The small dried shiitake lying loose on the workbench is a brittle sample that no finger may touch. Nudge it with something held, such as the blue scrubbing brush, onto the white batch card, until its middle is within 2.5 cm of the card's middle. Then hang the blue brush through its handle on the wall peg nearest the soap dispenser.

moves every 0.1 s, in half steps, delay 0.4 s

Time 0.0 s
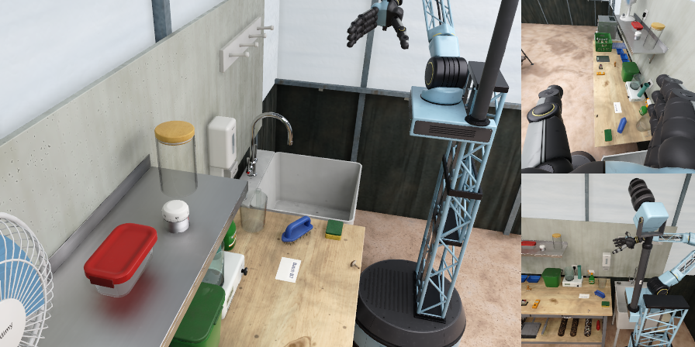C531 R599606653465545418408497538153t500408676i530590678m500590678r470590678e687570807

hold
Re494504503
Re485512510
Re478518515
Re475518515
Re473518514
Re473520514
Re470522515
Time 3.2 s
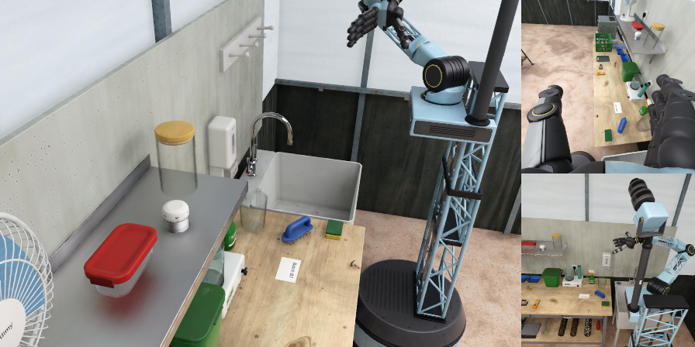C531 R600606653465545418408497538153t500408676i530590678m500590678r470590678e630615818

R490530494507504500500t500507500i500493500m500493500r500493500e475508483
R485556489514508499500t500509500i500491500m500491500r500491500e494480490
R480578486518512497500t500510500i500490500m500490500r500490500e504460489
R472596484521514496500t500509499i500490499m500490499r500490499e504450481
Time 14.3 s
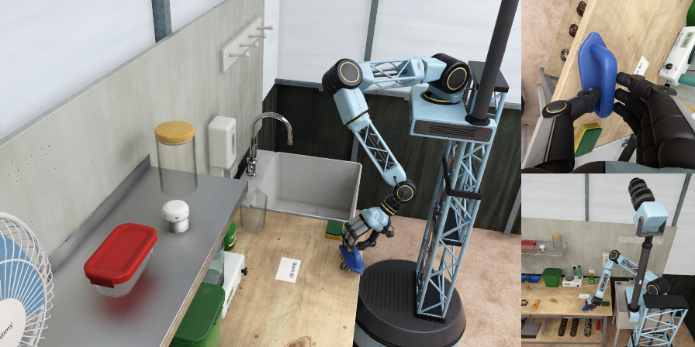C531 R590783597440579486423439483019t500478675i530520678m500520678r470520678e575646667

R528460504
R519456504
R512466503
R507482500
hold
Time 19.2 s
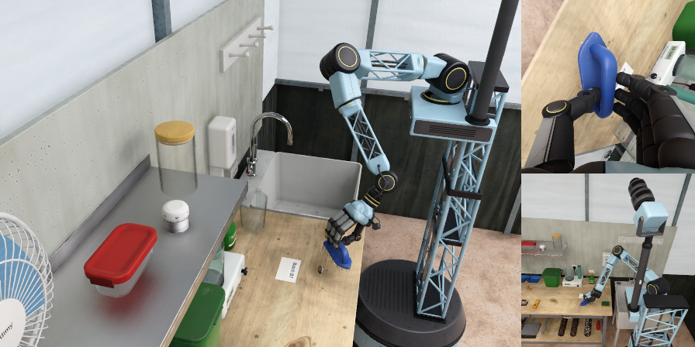C531 R575778594443579478426439473019t500478675i530520678m500520678r470520678e573638675

R467500497500506500500
R466498499500508500500
R466498499500510500500
R464498498500510500500
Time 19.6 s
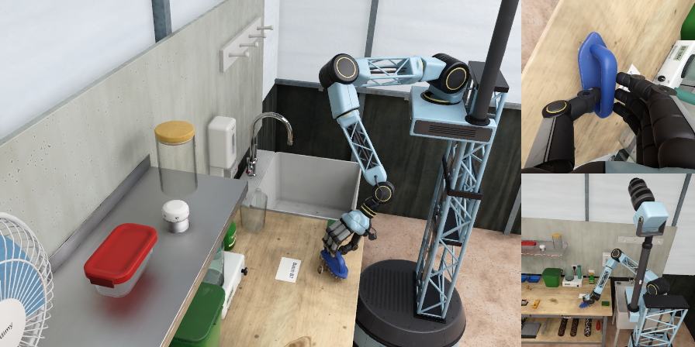C531 R571786592442579479425438475019t500478675i530520678m500520678r470520678e573644674

R462498498500508500500
R462498498
R462498501
R462498501
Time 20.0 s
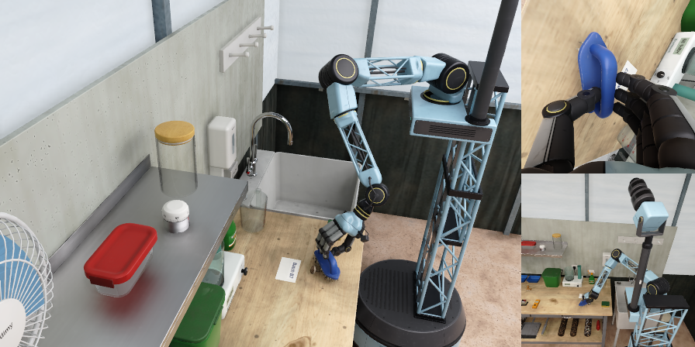C531 R564786592441579482424439479019t500478675i530520678m500520678r470520678e573644674

R463498500
R466498499
R468498500
R475498499
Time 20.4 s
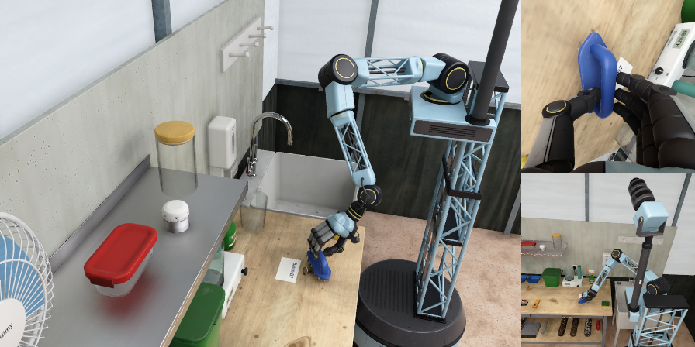C531 R557786592441579484423439481019t500478675i530520678m500520678r470520678e572644676

R486498501
hold
hold
hold
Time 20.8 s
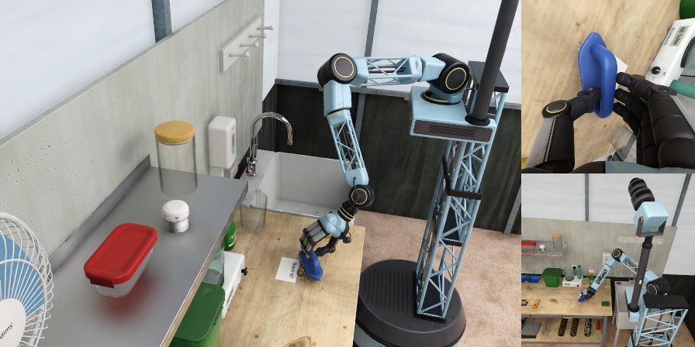C531 R550786591441579484423439481019t500478675i530520678m500520678r470520678e572644677

hold
R512480503
R521460503
R519440499500494500500
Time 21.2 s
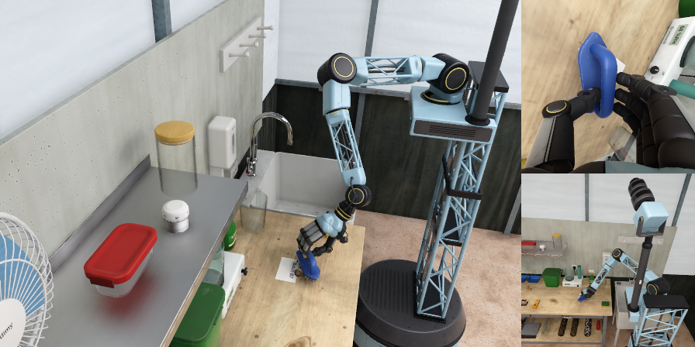C531 R548786591441579484424438481019t500478675i530520678m500520678r470520678e572644677

R506436494500484500500
R493454489500474500500
R487480483500466500500
R488498481500460500500
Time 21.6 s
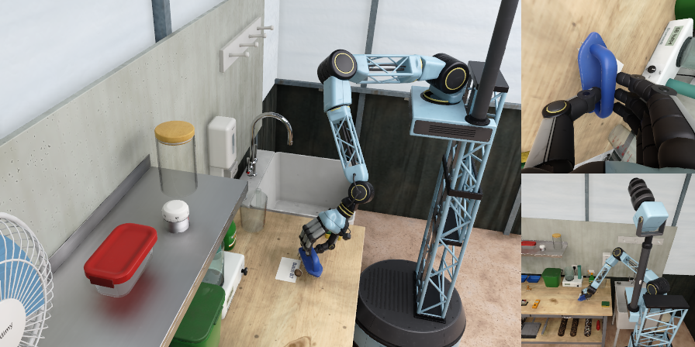C531 R552779591441579483424438480019t500478675i530520678m500520678r470520678e572638678

R487500479500458500500
R488502481500460500500
R488502481498460499500
R487502479499458497500
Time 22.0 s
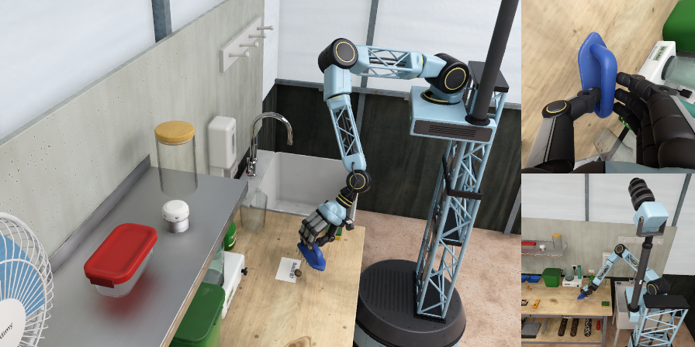C531 R550773588446579471430438463019t500478675i530520678m500520678r470520678e572631683

R484500479499458497500e499494513
R487500479500460500500e497500517
R486502480500460500500e490518529
R487502479500460500500e487524534
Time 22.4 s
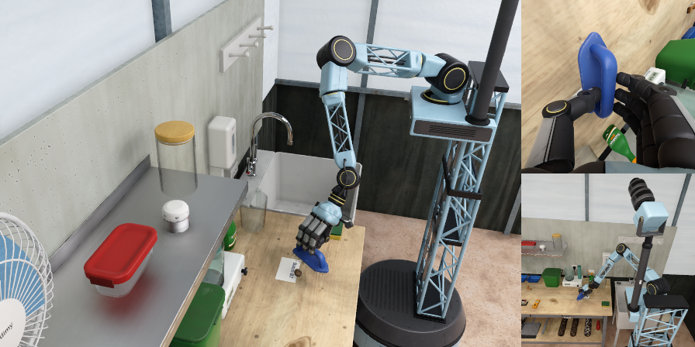C531 R548774583456579457443439445019t500478675i530520678m500520678r470520678e571630687

R484500479498458499500e489522526
R487502479498458499500e495516509
R485502478498460499500e502504489
R485502478500460500500e508494466
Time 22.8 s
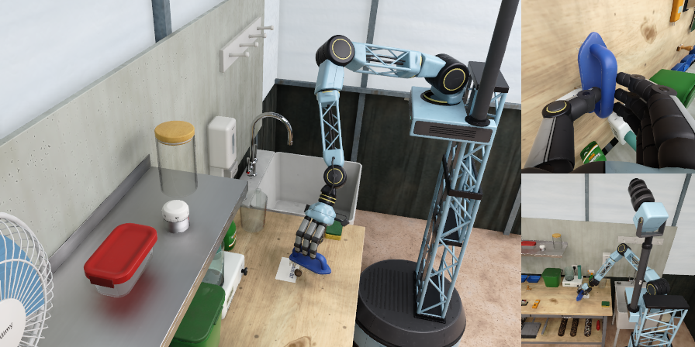C531 R545775578470579447461439431019t500478675i530520678m500520678r470520678e570632691

R485500478500460500500e515486446
R487500479500462500500e520486433
R487500479500464500500
R488498481500468500500
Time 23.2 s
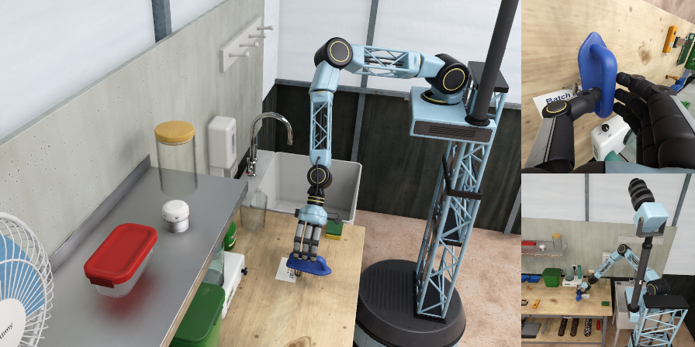C531 R543775574486579440482439423019t500478675i530520678m500520678r470520678e570633689

R489498487501474498500
R493500492501482498500
R495500493500486500500
hold
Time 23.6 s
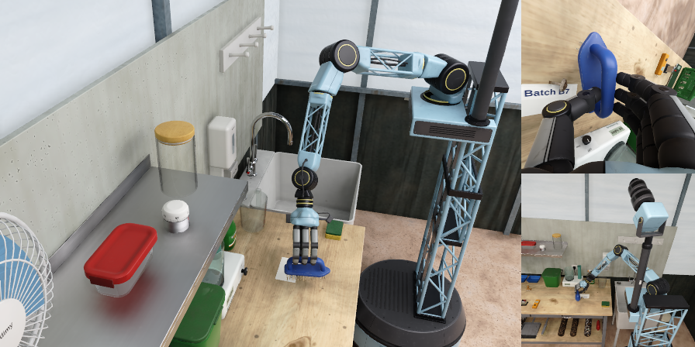C531 R540775569502579438502438421019t500478675i530520678m500520678r470520678e574631677

hold
hold
R504498505500508500500
R507498508500518500500
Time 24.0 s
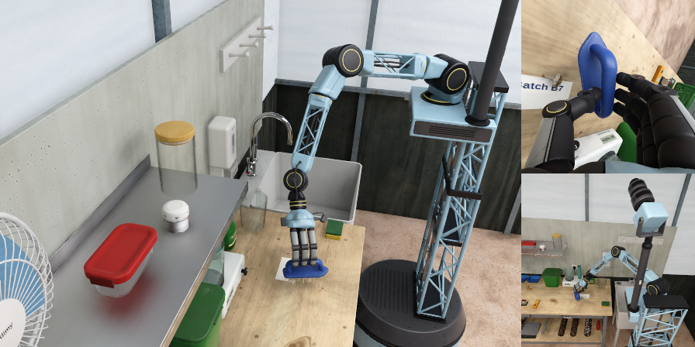C531 R539776568509579439510439422019t500478675i530520678m500520678r470520678e575633672

R511500513500528500500
R514500515500534500500i500489496m500490496r500490496
R517500519500538500500
R517500519500540500500
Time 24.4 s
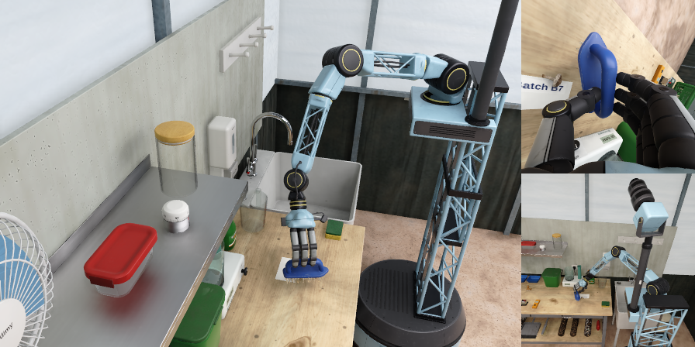C531 R540776568505579439506439421019t500478675i530520678m500520678r470520678e575632674

R518500520500542500500
R519500518497542501500
R518498517497540501500e474580593
R515498518497540501500e484568563
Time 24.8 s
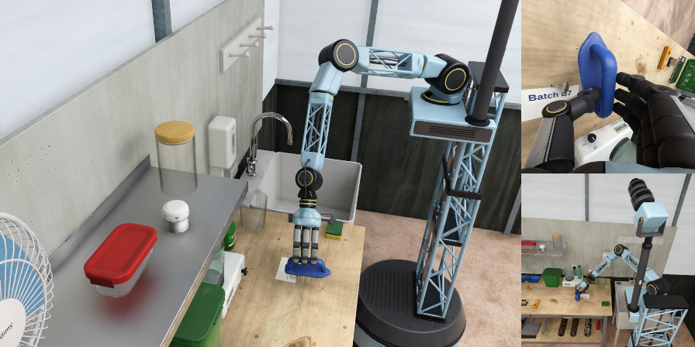C531 R542776572490579440485439422019t500478675i530520678m500520678r470520678e571633686

R514498515500540500500e491558539
R517500515500542500500e494560527
R514500515499542502500e495548513
R516500516499542502500
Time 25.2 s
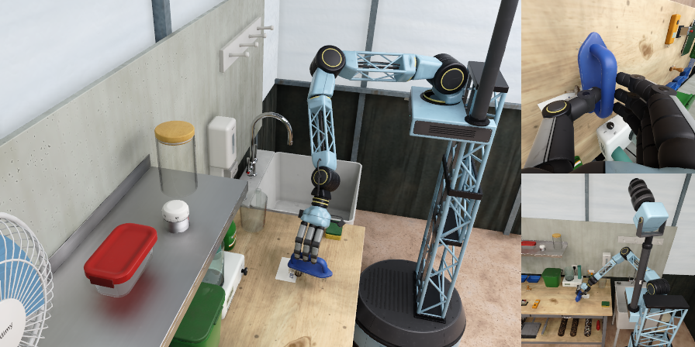C531 R545776576473579445464438430019t500478675i530520678m500520678r470520678e566647703

R519502516499542502500
R517498515499542502500
R517502515500540500500
R514502515500540500500
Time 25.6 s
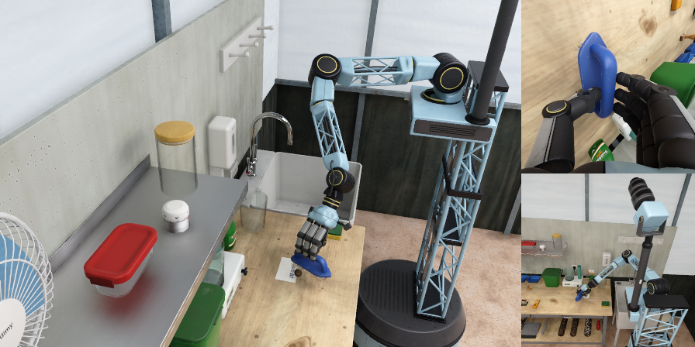C531 R548776579458579455445438444019t500478675i530520678m500520678r470520678e565657706

R515502514500542500500
R516502516500542500500
R517502515502542501500
R515506514502540501500
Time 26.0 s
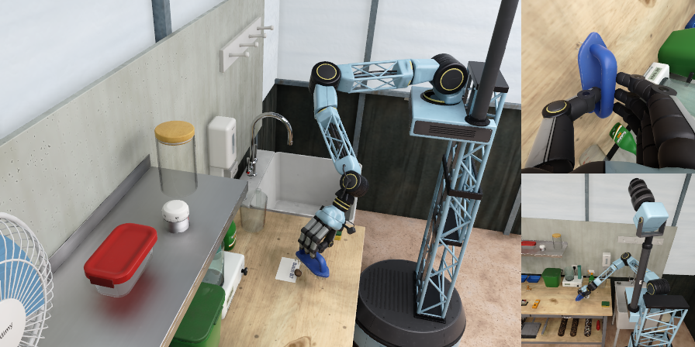C531 R550776583447579468431438462019t500478675i530520678m500520678r470520678e566663703

R512518511502536501500
R508534509500530500500e510544471
R500544504500520500500e511546474
R489544498499514502500e510540478
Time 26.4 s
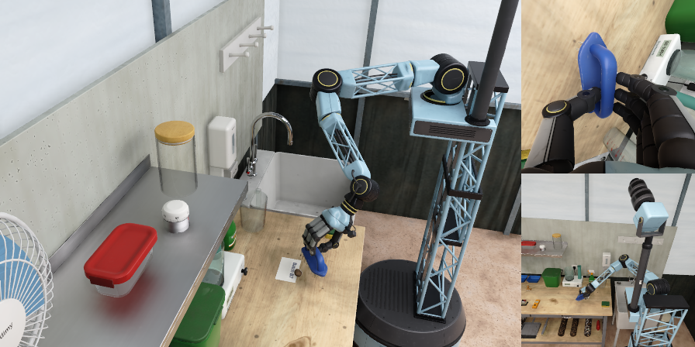C531 R553776586440579485423438483019t500478675i530520678m500520678r470520678e567668696

R481528496501512503500e509524477
R480512495500512500500e507516481
R478498494500514500500e505508484
R477494496500518500500
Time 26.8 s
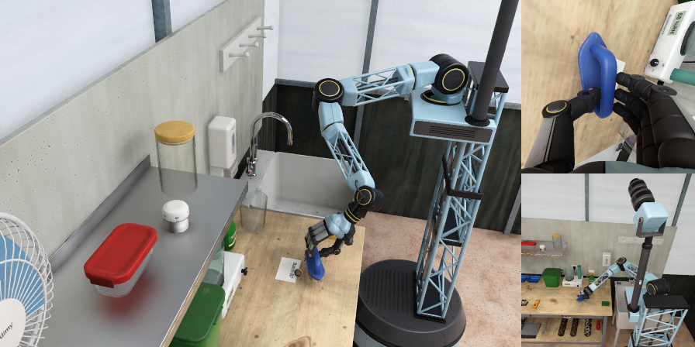C531 R553784587439579494421438496019t500478675i530520678m500520678r470520678e569676691

R477492496500524500500
R476490498499530502500
R475488499499534502500
R475490504500534500500
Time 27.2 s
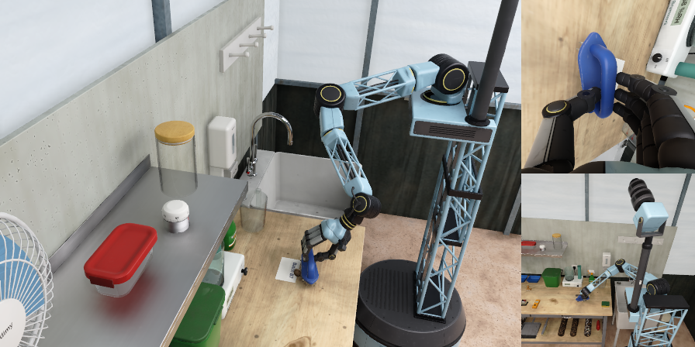C531 R549786586438579501421438504019t500478675i530520678m500520678r470520678e570679687

R474492506500534500500e511518477
R476494505500534500500
R479496504502530501500
R483496502501526503500
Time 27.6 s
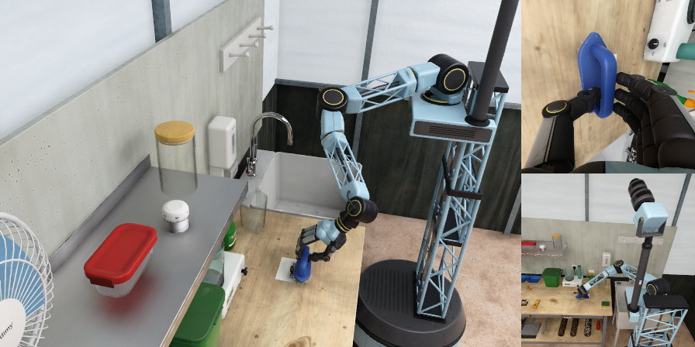C531 R543784587440579515424438522019t500478675i530520678m500520678r470520678e572680681

R489498503499520502500
R492498502499514502500
R495498501
R500498500500502500500
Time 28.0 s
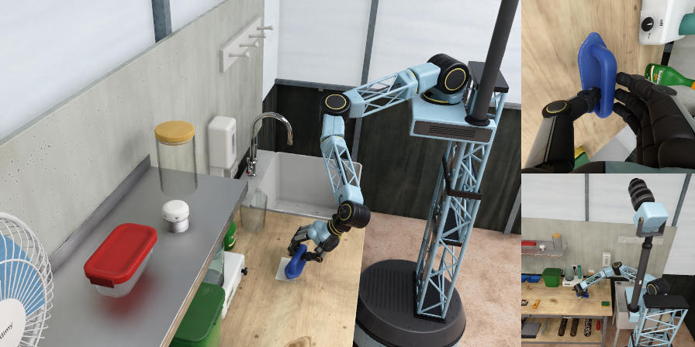C531 R539783588445579527431438537019t500478675i530520678m500520678r470520678e574683676

R500498500
hold
hold
hold
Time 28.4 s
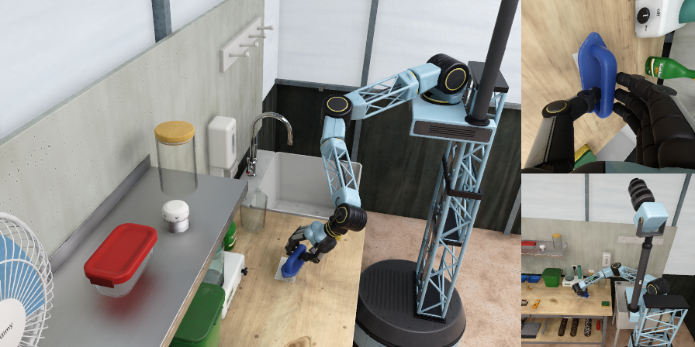C531 R538783588446578531433438541019t500478675i530520678m500520678r470520678e575684674

R511500493
R522496485e506508490
R522472485
R510442494
R501412503e485450514
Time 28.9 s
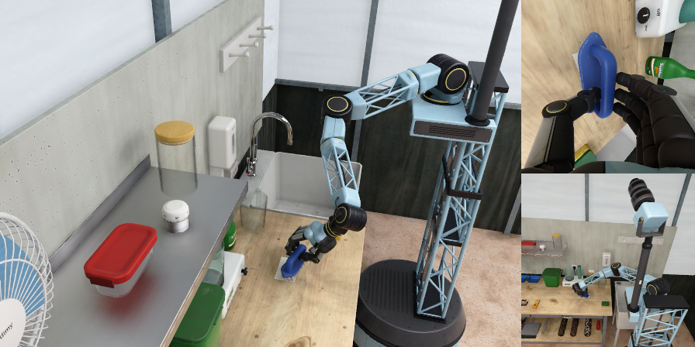C531 R538783588446579531433438542019t500478675i530520678m500520678r470520678e575684674

R499400509e482448522
R498394520497500501500e478444538
R495400532496498502500e475440550
R491412551494498503500e473444570
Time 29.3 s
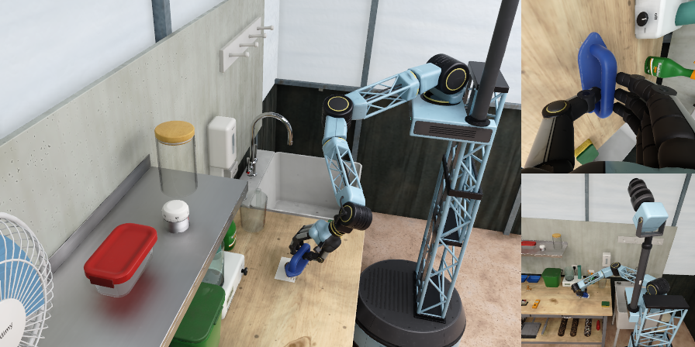C531 R541776586446578530433438542019t500478675i530520678m500520678r470520678e574679674

R488426560494498503500e475454578
R489442558495498501500
R490456550495498501500
R492468537
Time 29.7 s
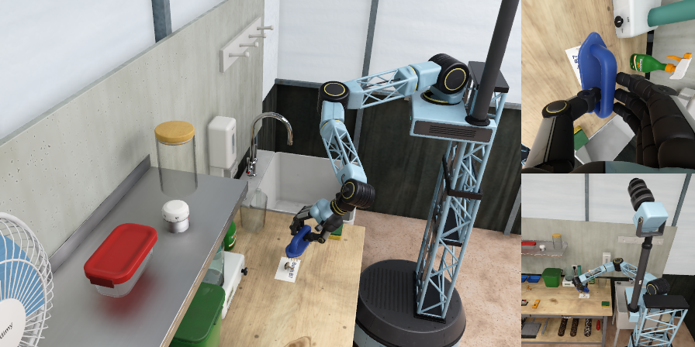C531 R541756590445579528434438542019t500478675i530520678m500520678r470520678e569668684

R495478525497500501500
R499488513
R500496504
hold
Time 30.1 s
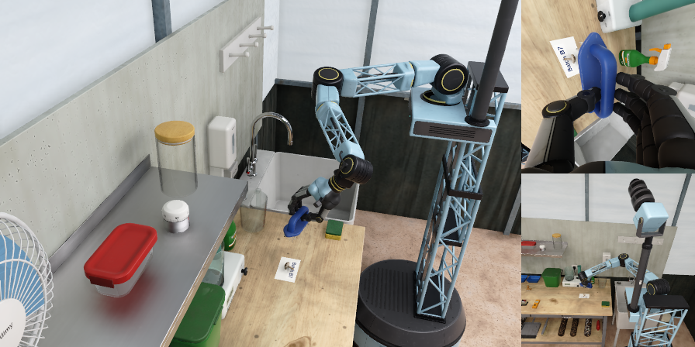C531 R538745601443579523434439544019t500478675i530520678m500520678r470520678e566661698

hold
hold
R497484521497500501500e494498527
R492468542494498503500
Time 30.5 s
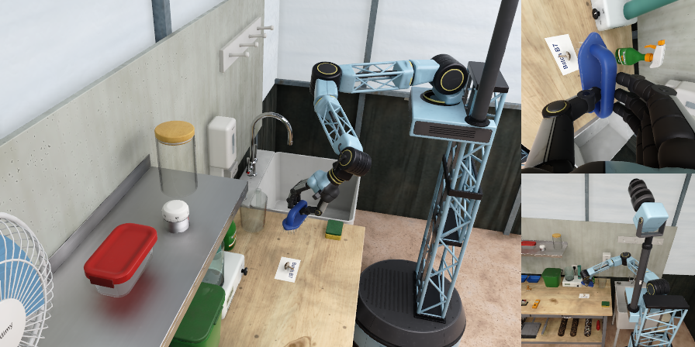C531 R538743603443579522434440544019t500478675i530520678m500520678r470520678e566660700

R487452566491496504500
R486444580491496504500e496462602
R484436588489496503500e501464621
R483434592488496505500e508462630
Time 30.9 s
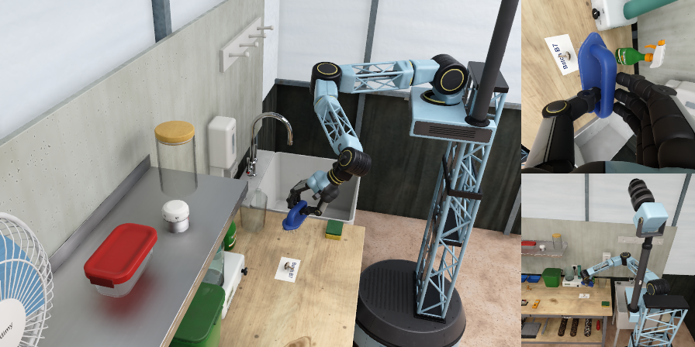C531 R538741605443579522434440545019t500478675i530520678m500520678r470520678e565659705

R481430596488496505500e515458629
R483430597488496505500e523460631
R482432594488496505500e531464626
R481434596488496505500e539466629
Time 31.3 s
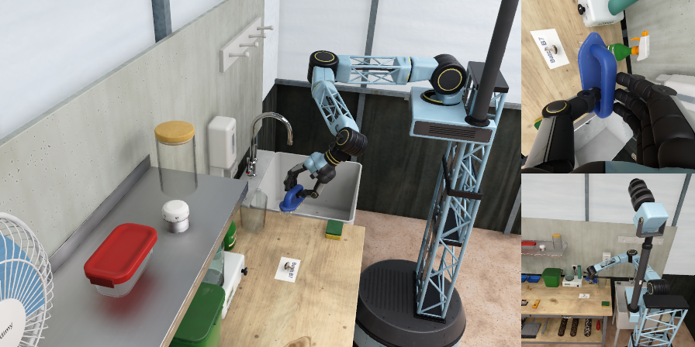C531 R534730620440579514434441547019t500478675i530520678m500520678r470520678e565651728

R481432596488496505500e546468631
R481430596488496505500e553472623
R481432596488496505500e560478623
R482432594488494505500e569478621
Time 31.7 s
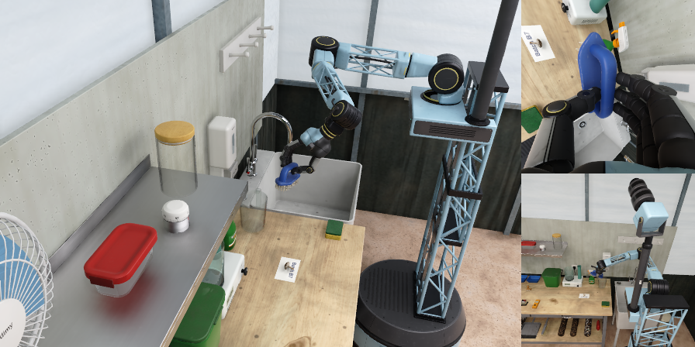C531 R531716639436577505435443550019t500478675i530520678m500520678r470520678e571644754

R482432594488494505500e573486617
R481432596487496506500
R481432596487496506500
R480432595488496505500e587500601
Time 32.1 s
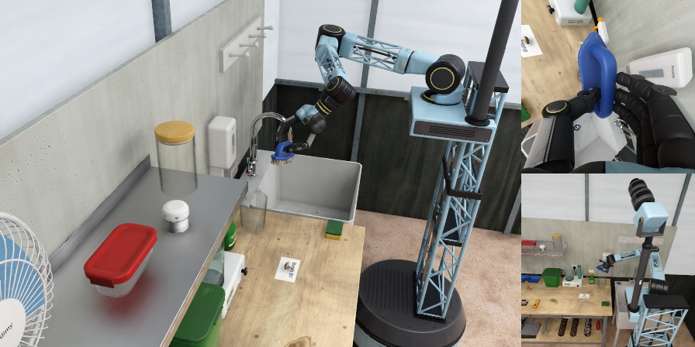C531 R527702659434575497435445553019t500478675i530520678m500520678r470520678e583639780

R482432594488494505500
R482434594488496505500
R482432594487496506500
R481432593487496506500e590514573
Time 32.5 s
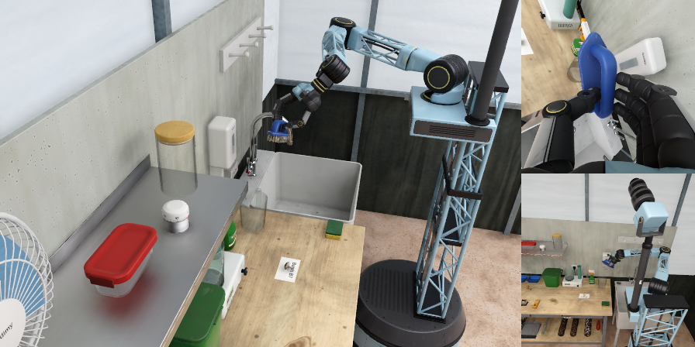C531 R523688678432572488435447555019t500478675i530520678m500520678r470520678e600637801

R480432595487494506500e586522564
R480432595488494505500e582520557
R481432596487496506500e577520547
R482432594487496506500e571524541
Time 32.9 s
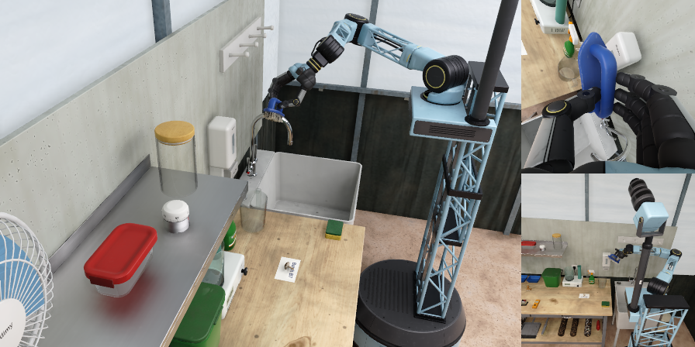C531 R519674696430568480435450557019t500478675i530520678m500520678r470520678e618638817

R483436589488496505500e562526536
R481440584488496505500
R485450570491496504500
R488460556493498505500
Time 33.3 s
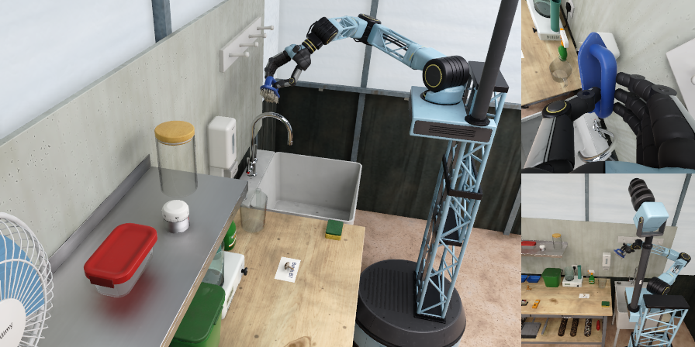C531 R515661715428563472435452559019t500478675i530520678m500520678r470520678e634642827

R492468542494498503500e520514509
R492474534495498501500e512518507
R495484520e505510503
R498494508499500502500
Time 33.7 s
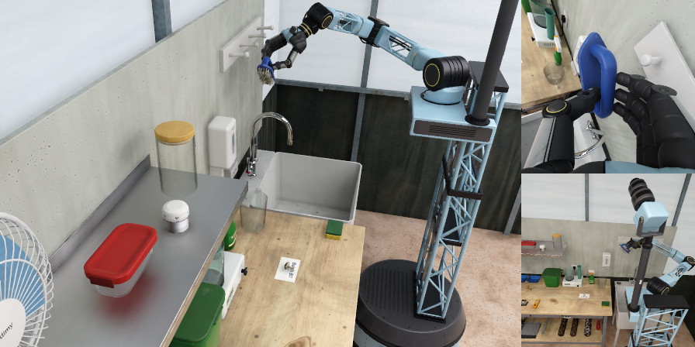C531 R512649731428559465434455560019t500478675i530520678m500520678r470520678e643645832

hold
hold
hold
R483496490
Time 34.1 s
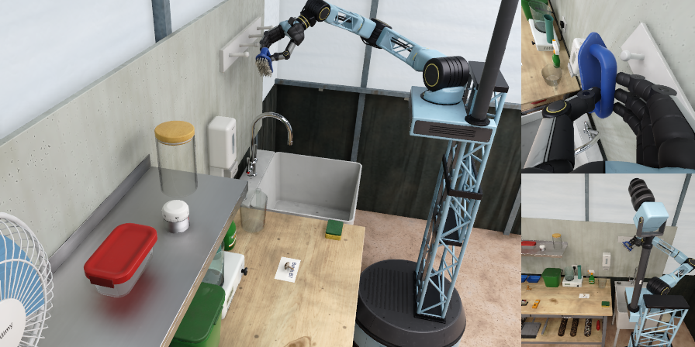C531 R511645737427557462434456561019t500478675i530520678m500520678r470520678e644647833

R463490481497500501500
R451490481
R451496492e462498482
R459496504e469506486
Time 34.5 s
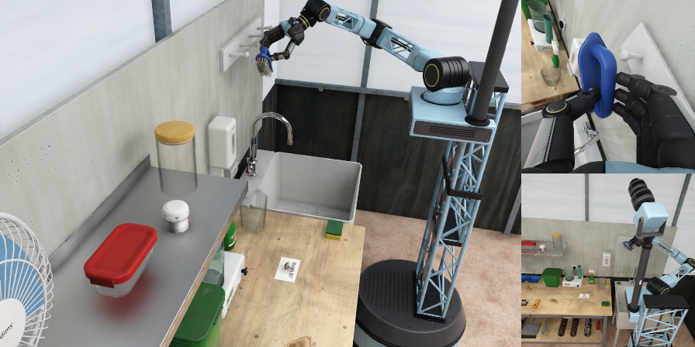C531 R511645737427557462434456561019t500478675i530520678m500520678r470520678e644647832

R463498508
R462500510
R462500510
R462498510
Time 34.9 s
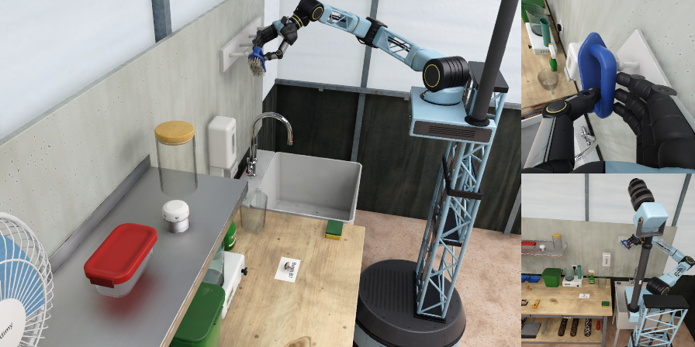C531 R501643734427557462434456561019t500478675i530520678m500520678r470520678e636646829

R462498510e478508490
R466504510
R473510507
R484514507
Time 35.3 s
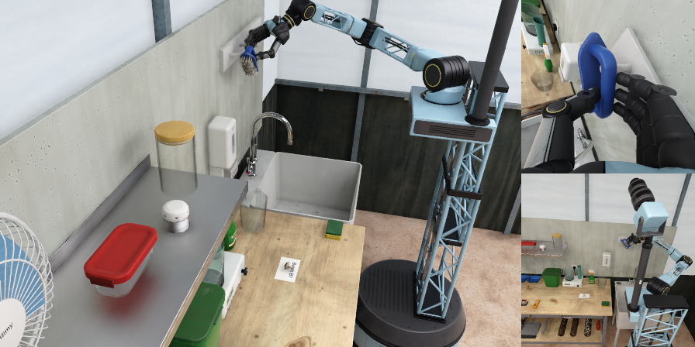C531 R493643736427557462434456561019t500478675i530520678m500520678r470520678e631645826

R493514505
R498510503
hold
hold
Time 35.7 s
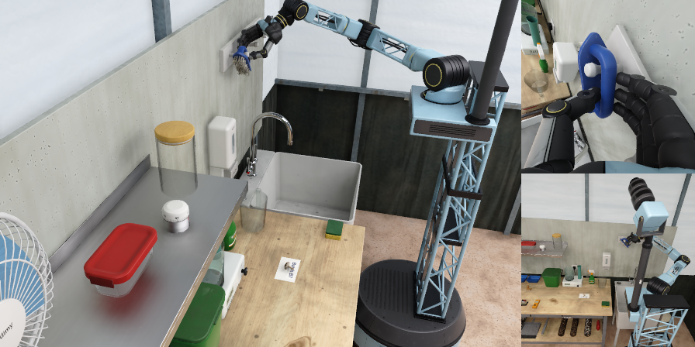C531 R487645738427557462434456561019t500478675i530520678m500520678r470520678e628647825

hold
hold
Rt500510497i500491497m500493498r500493498
Rt500503499i500497499m500497499r500498499
